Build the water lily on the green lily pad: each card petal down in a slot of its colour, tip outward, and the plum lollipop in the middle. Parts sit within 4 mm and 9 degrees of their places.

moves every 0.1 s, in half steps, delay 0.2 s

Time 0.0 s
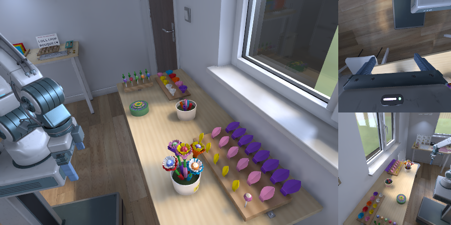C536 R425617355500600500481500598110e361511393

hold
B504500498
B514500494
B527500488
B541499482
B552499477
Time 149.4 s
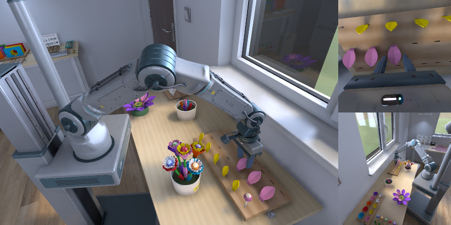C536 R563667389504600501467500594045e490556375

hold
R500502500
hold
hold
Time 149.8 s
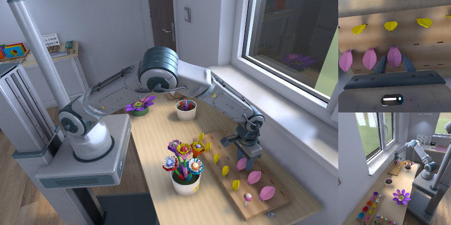C536 R563671389504600501467500594045e492558375

R500500500502500499493
hold
hold
hold
hold
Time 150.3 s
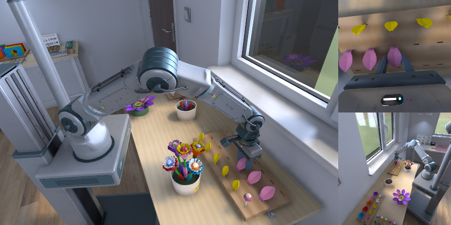C536 R563671389505600502467499594039e491558374

hold
R500494500
R500486500
R500466500
R498446501
R491422508498496501500
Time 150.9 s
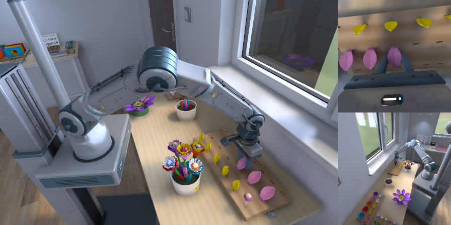C536 R563670389505600502467499594039e491558374

R479412518499488503500
R457420541499476503500
R430442561499464503500
R411466580499452503500e452444514
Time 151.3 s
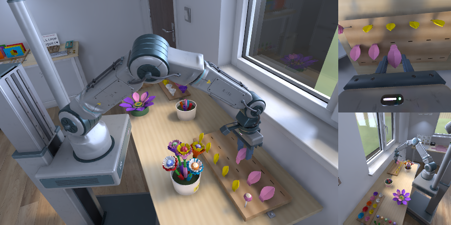C536 R561655391504600502463500593039e485549376

R398486590498446505500
R393498595498444505500
R392502597498444505500
R393502595497442503500
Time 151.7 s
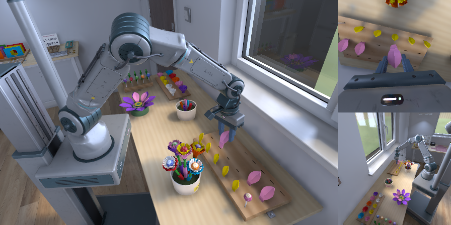C536 R544647406502600501436500577039e475537379

R394502592497442503500
R393500595497444503500
R393500595496444502500
R395500594496444502500e482484543
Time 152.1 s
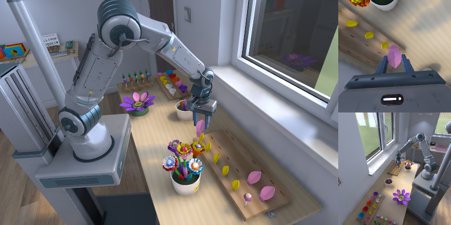C536 R524647423500600499413500550039e468530387

R395502594496444502500e487490545
R395502594494444502500e489494550
R394500596496442500500e492496556
R395500596496444500500
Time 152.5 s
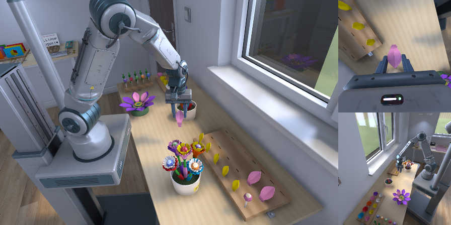C536 R499647445500600496400500506039e464526397

R396500593496444500500
R395502594496444500500
R395502596497442499500
R396502597497444499500
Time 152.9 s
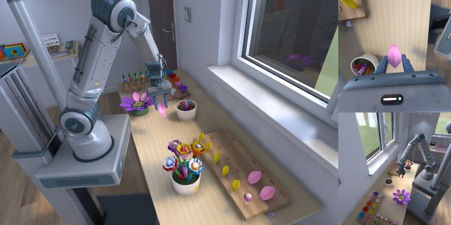C536 R477648465503600492406500466039e463526409

R397502595497444499500
R396502597498444496500
R395502596498442496500
R395510596498444496500
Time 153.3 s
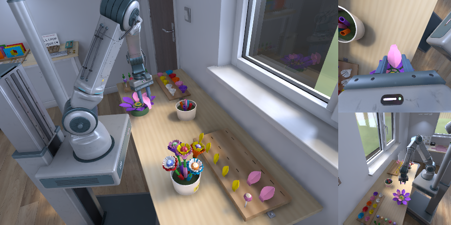C536 R455648485508599492427500431039e463529426

R401520593498446496500e487552601
R415532581499454498500
R432542564499462498500
R457544541501476497500
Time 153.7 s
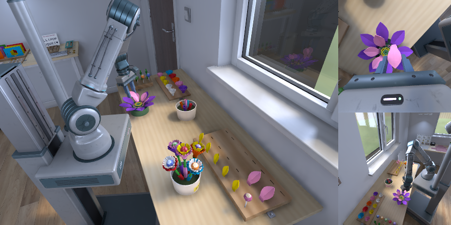C536 R434650504514599494461500408039e460538447

R475540522502486499500
R492530508
R498522501
R499514498
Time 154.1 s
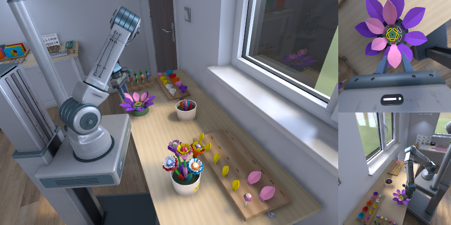C536 R424658514516599496479500402039e457547460

R499506498
hold
hold
hold
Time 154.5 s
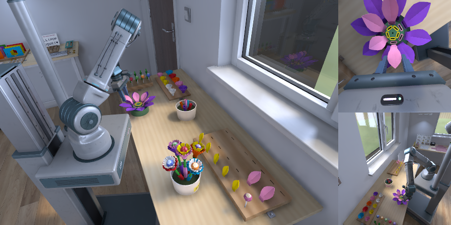C536 R423662514516599497480500402039e457549462

R502500499
R502502499501500502500
R504502498
R506504498499500503500
R506506498
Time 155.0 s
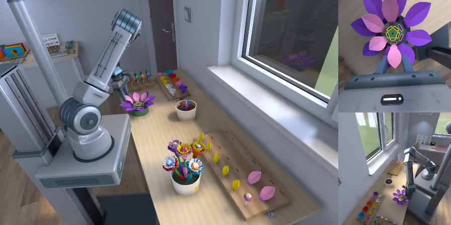C536 R423662514515599497480500402039e457549462

R504508498
R504506498501500502500
R504506498502498506500
R508502499504500514500
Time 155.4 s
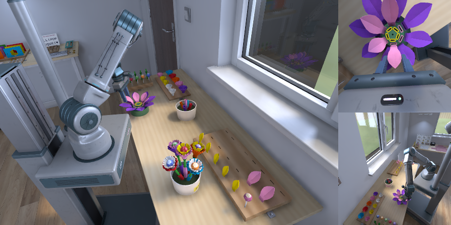C536 R424664514514599497480500402039e458549462

R508498499504500520500
R510498498504500524500
R507500497504500524500
R506504498504500518500
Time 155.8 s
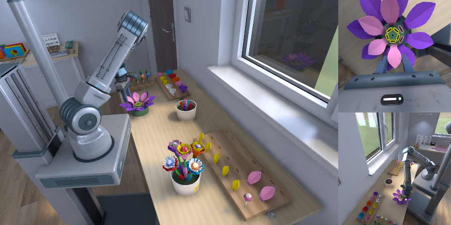C536 R425664514506600499480500402039e464550459

R504506498503500512500
R502508499
R502508499
R500506500501500502500
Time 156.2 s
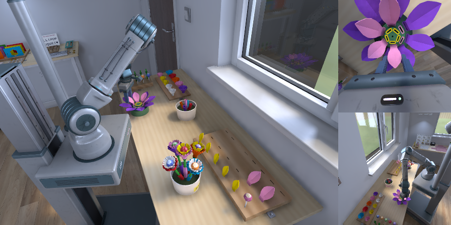C536 R427664513492600502481500402039e471553454

hold
hold
hold
R499500498500500500506
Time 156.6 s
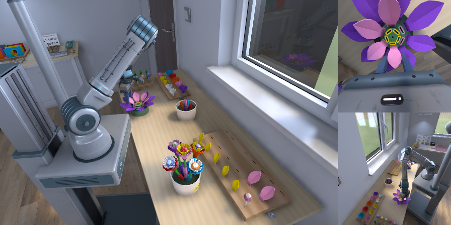C536 R427666514491600502480500402039e473554454

hold
R500498500
R500496500
R500494500
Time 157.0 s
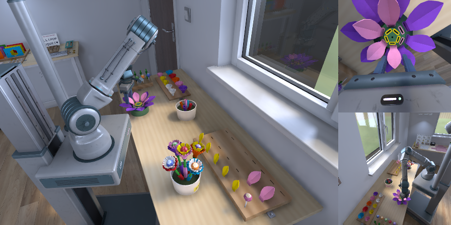C536 R427666513491600502480500402045e473554454

R500484500
R500474500
R500464500
R502462499e501486482
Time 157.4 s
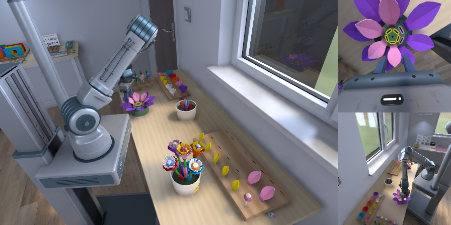C536 R427663513491600502480500402045e472553453

R505466496500502500500e503488481
R510476489500506500500
R530486469500516500500
R553494446499528498500
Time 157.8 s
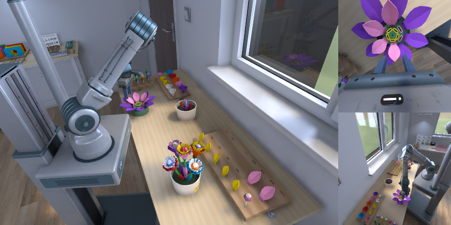C536 R427657513491600502480500402045e472550449

R579498422499540498500
R593500407500550500500
R601500397500554500500
R602502394497556499500e502462399
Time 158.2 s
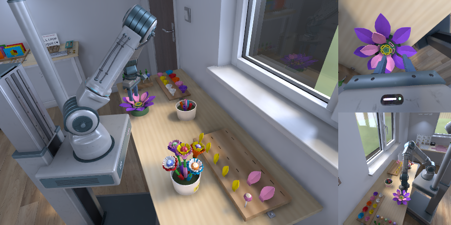C536 R440655501492600504458500409045e474543438

R603502396497556499500
R604500398500554500500
R603500396499554498500
R603500396497554499500
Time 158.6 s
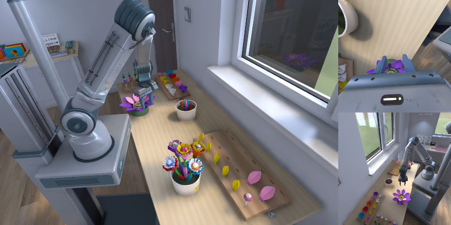C536 R462655479494600506426500433045e474535417

R603502396497554499500
R606502397499556498500
R603500396499556498500
R603500396498554501500
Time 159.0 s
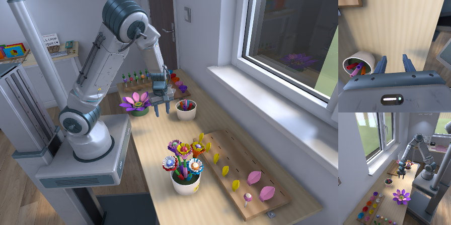C536 R483656458498600507406500466045e471531399

R603500396498554501500e503512437
R603502396497554499500e506516443
R603502396497556499500e507516451
R603502396497556499500
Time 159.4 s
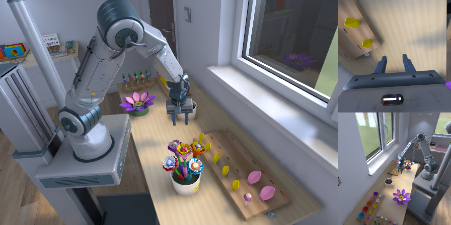C536 R505656436500600507400500506045e470531386

R605502395499554498500
R603500396500554500500
R603500396498554501500
R603502396497556499500
